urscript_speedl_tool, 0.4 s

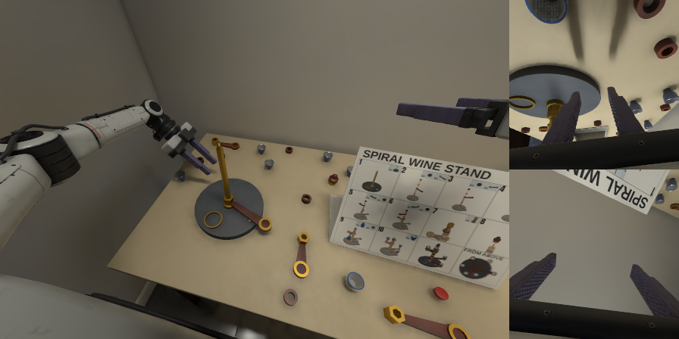R 370 176 351, -14 36 92, -99 0 -15, 128. L -167 481 485, 62 77 -14, 22 0 98, 47. Base. Head 14 46. Camera 561, 0 72 70, 100 0 0

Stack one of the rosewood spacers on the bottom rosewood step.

speedl(in_tool([0.000, 0.000, 0.000, 0.00, 0.00, 0.00]), a=5) # right
rq_move(0) # right
speedl(in_tool([0.047, 0.060, -0.043, -0.44, -0.07, -0.53]), a=5) # left
rq_move(162) # left
set_base([0.000, 0.000, 0.000])
set_head([0.00, 0.00])
